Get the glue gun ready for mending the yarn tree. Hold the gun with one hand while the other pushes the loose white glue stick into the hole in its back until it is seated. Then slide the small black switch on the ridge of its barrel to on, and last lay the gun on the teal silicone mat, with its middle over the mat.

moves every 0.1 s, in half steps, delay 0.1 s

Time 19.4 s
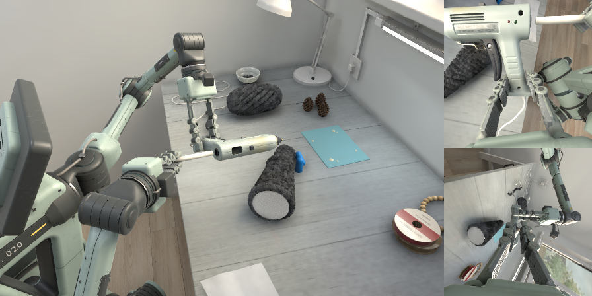C539 R470609377521541589496410543009e432644267 L485625412513584447422476442036e424628483

R505502503
R507502504
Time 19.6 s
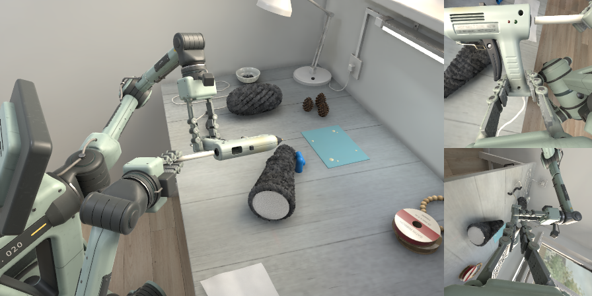C539 R471610377521541589497410543009e432644268 L485625412513584447422476442036e424628483

R511502507
R513502507
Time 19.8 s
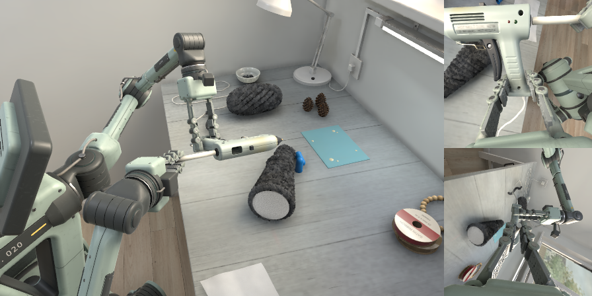C539 R471610377521541589496410543009e433644268 L485625412513584447422476442036e424628483

R511502505
R505502503
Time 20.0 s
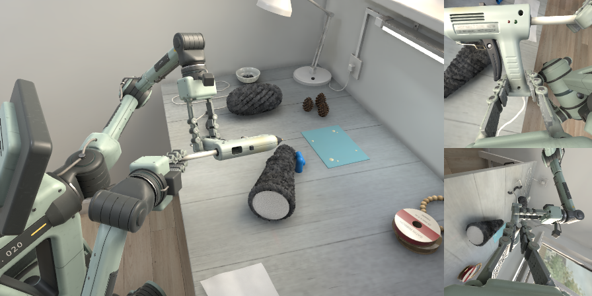C539 R473610378521541589497410543009e433644269 L485625412513584447422476442036e424628483

R502500502
hold
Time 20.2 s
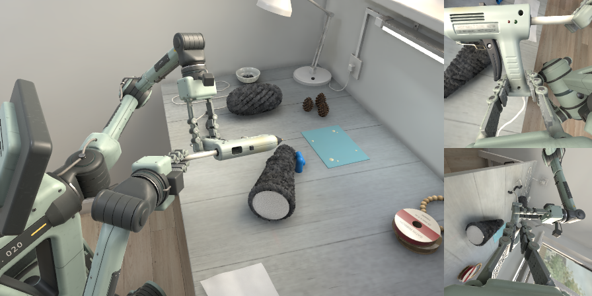C539 R474610379521541589497410542009e433644269 L485625412513584447422476442036e424628483

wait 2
R504502501
R511502505
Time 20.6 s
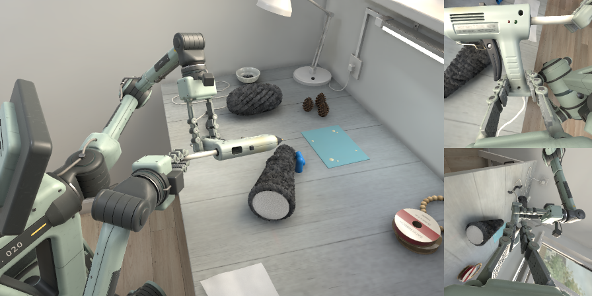C539 R474610379521541589497410543009e433644269 L485625412513584447422476442036e424628483

R517504508
R520504511
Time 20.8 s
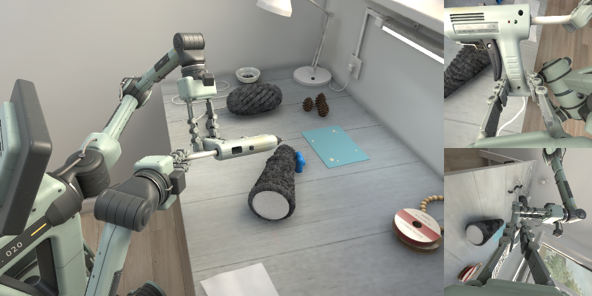C539 R475610379521541589496410543009e434644270 L485625412513584447422476442036e424628483

R522504511
R522504511 L498498500498502498500
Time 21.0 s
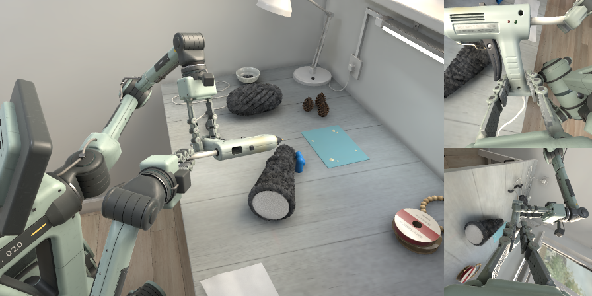C539 R477611380521541589497410543009e434644271 L485625412513584447422476442036e424628483

R519502508 L496498499498504498500
R515502505 L497498497498504498500
